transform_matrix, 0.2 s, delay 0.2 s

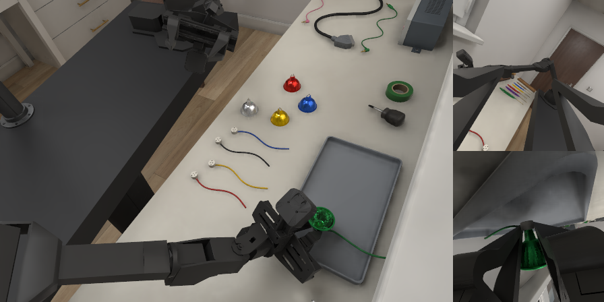R 595 -3 783, 50 68 -54, -82 57 -3, 16. L 309 128 1039, 30 -94 15, -91 -23 33, 66. Camera 602 -264 1366, -34 51 -79, 90 41 -12
right matrix: -0.288 -0.818 0.497 0.595 -0.461 0.574 0.677 -0.003 -0.839 -0.034 -0.542 0.783; gripper: 0.016
left matrix: 0.278 -0.914 0.296 0.309 0.240 -0.232 -0.943 0.128 0.930 0.333 0.155 1.039; gripper: 0.066

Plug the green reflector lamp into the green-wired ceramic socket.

right matrix: -0.302 -0.812 0.500 0.594 -0.449 0.584 0.677 -0.004 -0.841 -0.020 -0.541 0.771; gripper: 0.006
